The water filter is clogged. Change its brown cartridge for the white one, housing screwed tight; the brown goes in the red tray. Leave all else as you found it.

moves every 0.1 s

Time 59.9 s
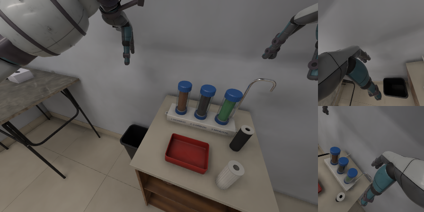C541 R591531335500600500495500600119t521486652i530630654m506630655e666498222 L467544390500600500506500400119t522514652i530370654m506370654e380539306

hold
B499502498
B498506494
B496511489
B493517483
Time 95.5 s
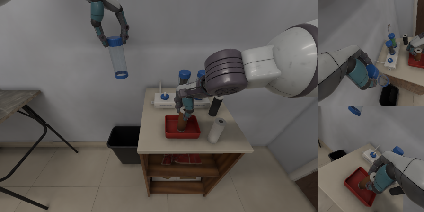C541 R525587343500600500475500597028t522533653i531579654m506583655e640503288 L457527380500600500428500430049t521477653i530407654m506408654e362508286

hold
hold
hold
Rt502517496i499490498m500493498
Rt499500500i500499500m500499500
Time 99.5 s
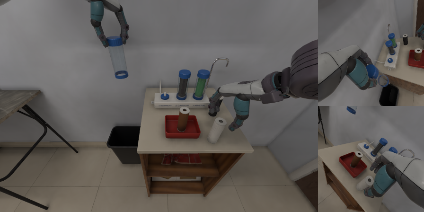C541 R557578327500600500467500594070t521513653i530604654m506603655e667521245 L457527380500600500428500430049t521477653i530407654m506408654e362508286

R502515501t500506500i500494500m500495500
R502521501t500509500i500491500m500491500
R501522500t500511500i500489500m500490500
R500519500t500510500i500489500m500489500
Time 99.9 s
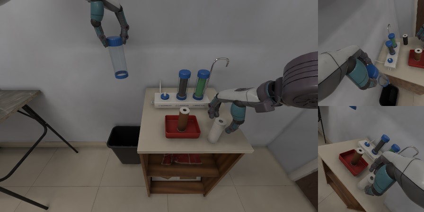C541 R557585328500600500467500594053t522521653i530594654m506595655e667523245 L457527380500600500428500430049t521477653i530407654m506408654e362508286

R500514500t500509500i500489500m500489500
R500508500t500509500i500489500m500489500
Rt500509500i500490500
Rt500499500i500501500m500499500
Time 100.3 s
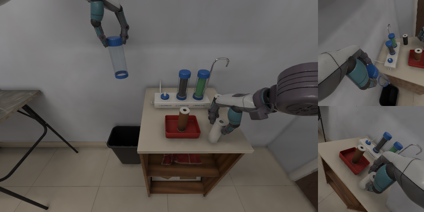C541 R557589328500600500467500594033t522530654i530583655m506583655e667524246 L457527380500600500428500430049t521477653i530407654m506408654e362508286

Rt501510497i500495498m500497498
Rt502523493i499487496m501492497
Rt503533489i499480493m501489495
Rt503530490
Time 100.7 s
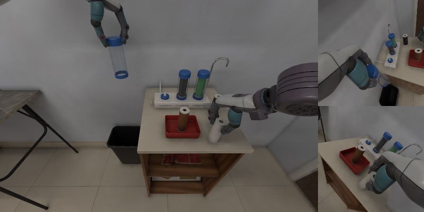C541 R557589328500600500467500594030t522532653i530583654m506583654e667524246 L457527380500600500428500430049t521477653i530407654m506408654e362508286

Rt503531490i500478493m500487495
Ri500479494
Rm501487496
hold
